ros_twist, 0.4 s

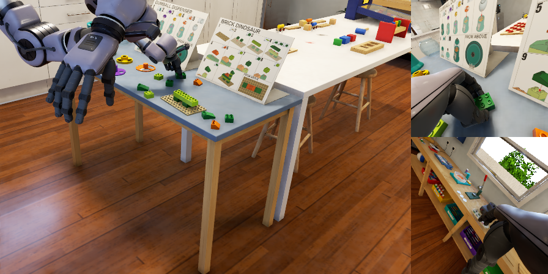R 574 -363 346, -3 -14 -99, 9 -99 13, 96, tips 15 -12 123, 26 105 124, 5 106 125, -16 106 122, -40 102 103. L 213 676 18, 28 23 -93, 64 -77 0, 29, tips 15 -23 124, 22 -68 125, 5 -68 125, -11 -40 66, -27 -38 59. Base. Camera 1041 -899 677, -34 80 -49, 90 42 6

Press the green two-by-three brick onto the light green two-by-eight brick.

right_twist: {linear: {x: 0.000, y: 0.000, z: 0.000}, angular: {x: 0.00, y: 0.00, z: 0.00}}
right_gripper: {position: 0.096}
right_thumb: {thumb_x: 0.000, thumb_y: 0.000, thumb_z: 0.000}
right_index: {index_x: 0.000, index_y: 0.000, index_z: 0.000}
right_middle: {middle_x: 0.000, middle_y: 0.000, middle_z: 0.000}
right_ring: {ring_x: 0.000, ring_y: 0.000, ring_z: 0.000}
right_little: {little_x: 0.000, little_y: 0.000, little_z: 0.000}
left_twist: {linear: {x: 0.023, y: -0.036, z: 0.074}, angular: {x: 0.00, y: 0.00, z: -0.26}}
left_gripper: {position: 0.012}
left_thumb: {thumb_x: 0.005, thumb_y: -0.052, thumb_z: -0.017}
left_index: {index_x: -0.003, index_y: 0.019, index_z: -0.007}
left_middle: {middle_x: 0.000, middle_y: 0.021, middle_z: -0.010}
left_ring: {ring_x: 0.001, ring_y: 0.000, ring_z: -0.008}
left_little: {little_x: 0.000, little_y: 0.001, little_z: -0.004}
cmd_vel: {linear: {x: 0.000, y: 0.000}, angular: {z: 0.000}}
